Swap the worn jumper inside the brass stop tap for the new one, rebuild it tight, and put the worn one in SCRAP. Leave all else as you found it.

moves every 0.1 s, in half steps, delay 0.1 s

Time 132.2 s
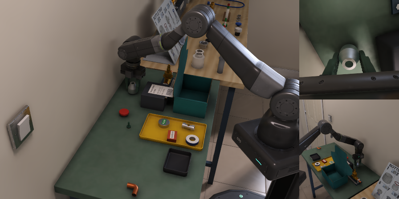C536 R492720577500600500588500453044e553612528

R518404506500498500500
R534408513500496500500
R557426526500494500500
R578446538500492500500
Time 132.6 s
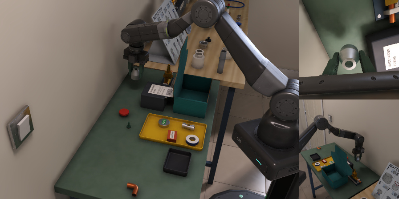C536 R497701579500600500589500455044e560602526

R590460544500490500500
R592464543500490498500
R591464541500490498500
R591466541500490500500
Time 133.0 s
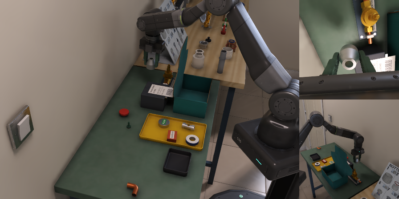C536 R516692589500600500592500461044e571591529

R592476543500490500500
R587490540500490500500
R557522526
R527548510502496500500
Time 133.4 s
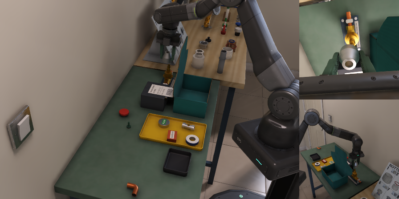C536 R534689598499600500595501468044e582585532

R507558503502498498500
R502550500
R502542498
R502530498
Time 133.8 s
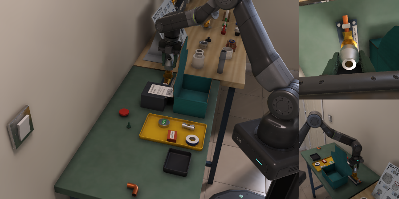C536 R536701599500600500595500469044e580589536

R502516498
hold
R502498498
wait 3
R500498498
hold
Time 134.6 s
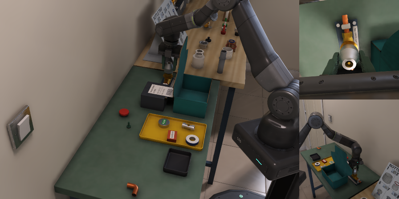C536 R536704598500600500595500469044e579590537

hold
hold
R502502498
R502506498
R502508498
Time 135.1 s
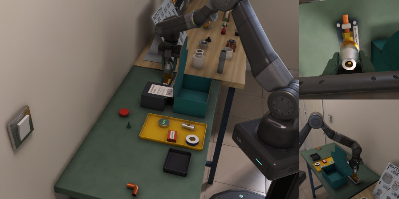C536 R536704598500600500595500469044e579591537

R502510498
R502510498
R502510498
R502510500
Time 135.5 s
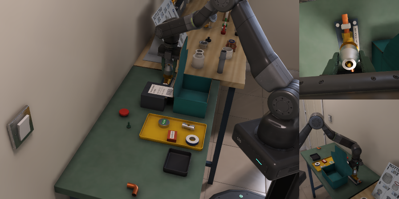C536 R536707598500600500595500469044e578591538

R502510500
R502508498
R502508498
R502508500
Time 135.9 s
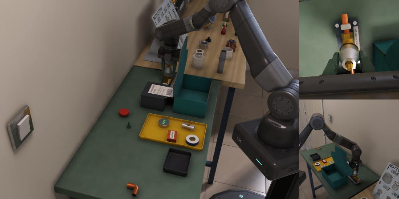C536 R536709598500600500595500469044e577593539

R502506500
hold
hold
R502498500
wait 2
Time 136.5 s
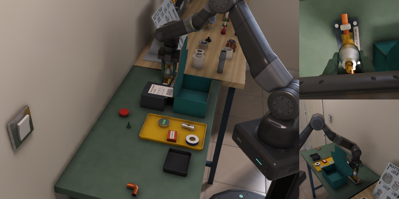C536 R536710598500600500595500469044e577593539

hold
R502498498500500500522
hold
hold
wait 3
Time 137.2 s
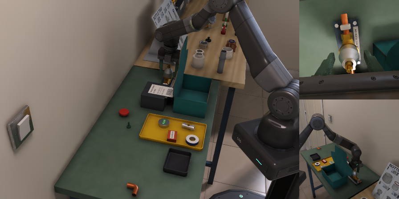C536 R536710598500600500595500469066e577593539

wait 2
R500486500
R500468500
R502436498
R501414494500500500497
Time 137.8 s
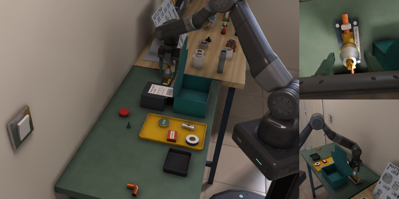C536 R536707598500600500595500469066e578592538

R484414473
R464434451500498500500
R445470430
R437502418500496500500
